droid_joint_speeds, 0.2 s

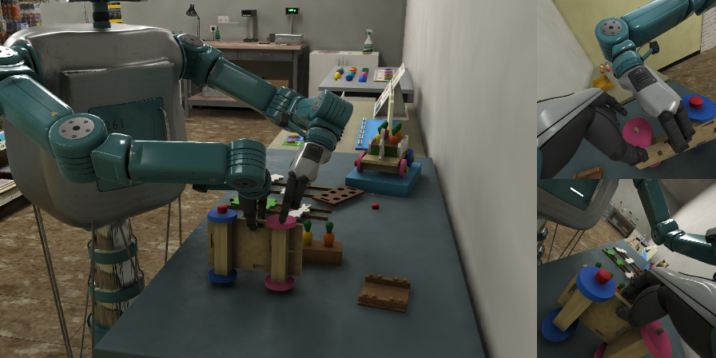R joints 74 5 -71 49 112 -81 -82, 477 39 975, -13 16 -98, -48 85 20, 5, tips 17 40 122, 24 61 125, 6 59 124. L joints 66 24 -53 74 87 -70 -15, 543 57 1018, -23 -24 -94, -56 83 -7, 48, tips 15 -4 124, 15 -90 126, 6 -44 74. Torso joints 363. Base. Camera 1151 -682 1403, -63 71 -32, 75 66 0

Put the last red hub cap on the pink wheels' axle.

[0.00, 0.00, 0.00, 0.00, 0.00, 0.00, 0.01, 1.00, 0.000, 0.000, 0.000, 0.000, 0.000, 0.000, 0.000, 0.000, 0.000, 0.17, 0.15, 0.11, 0.12, 0.05, -0.17, 0.20, 0.55, 0.000, -0.025, 0.000, 0.000, 0.021, 0.000, 0.000, 0.000, 0.000, 0.000, 0.000, 0.000, 0.00]
